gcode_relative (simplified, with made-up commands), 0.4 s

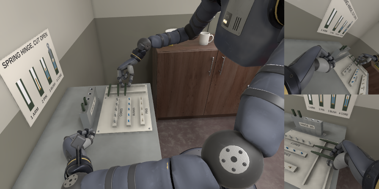R 482 -222 25, 2 50 -86, 100 -3 0, 8, tips 15 30 125, 16 63 125, 7 44 74, -10 40 66, -21 39 59. L 592 138 66, -37 -86 -34, -92 40 0, 0, tips 15 -41 124, 21 -51 126, 4 -49 125, -12 -51 122, -28 -53 110. Base. Camera 436 547 499, -4 -81 -58, -100 7 -3

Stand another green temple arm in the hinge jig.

T1 G91 G1 X0.2 Y0.0 Z-3.0 A0.0 B0.0 C0.0 S6.2
T1 M100 (thumb) 0.0 2.5 0.0
T1 M100 (index) 0.1 -1.5 0.0
T2 M100 (thumb) -1.0 1.0 -0.1
